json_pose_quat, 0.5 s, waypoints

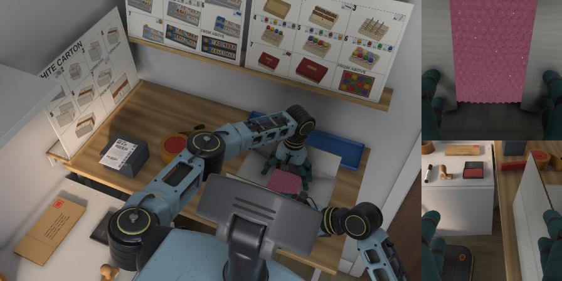R 369 56 1072, -4 80 -60, 100 7 3, 112, tips 19 -66 131, 19 66 131, -19 66 131, -19 -66 131. L 600 120 960, -6 1 -100, -9 100 1, 112, tips 18 65 131, 19 -66 131, -19 -67 130, -19 68 130. Base. Camera -207 -102 1993, 58 35 -74, 51 -86 -1
{"right": {"position": [0.369, 0.056, 1.072], "rotation": [0.320, -0.605, -0.657, -0.316], "gripper": 0.112, "thumb": [0.019, -0.066, 0.131], "index": [0.019, 0.066, 0.131], "middle": [-0.019, 0.066, 0.131], "ring": [-0.019, -0.066, 0.131]}, "left": {"position": [0.600, 0.120, 0.960], "rotation": [0.028, 0.045, -0.999, -0.005], "gripper": 0.112, "thumb": [0.018, 0.065, 0.131], "index": [0.019, -0.066, 0.131], "middle": [-0.019, -0.067, 0.130], "ring": [-0.019, 0.068, 0.130]}, "base": [0.000, 0.000, 0.000]}

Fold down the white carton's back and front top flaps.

{"right": {"position": [0.436, 0.061, 1.062], "rotation": [0.320, -0.653, -0.587, -0.356], "middle": [-0.019, 0.068, 0.130], "ring": [-0.019, -0.067, 0.131]}, "left": {"position": [0.599, 0.121, 0.955], "rotation": [0.035, 0.046, -0.998, -0.001], "thumb": [0.018, 0.066, 0.131], "index": [0.019, -0.067, 0.131], "middle": [-0.019, -0.058, 0.133], "ring": [-0.019, 0.054, 0.135]}}
